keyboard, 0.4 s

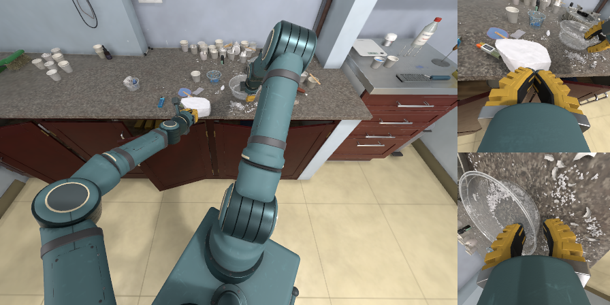R 103 566 760, -7 89 45, 13 46 -88, 31. L -166 533 582, 22 36 91, 98 -4 -22, 0. Camera 611, 0 82 57, 100 0 0

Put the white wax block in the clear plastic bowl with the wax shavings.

R> f15 w3 k2 x2
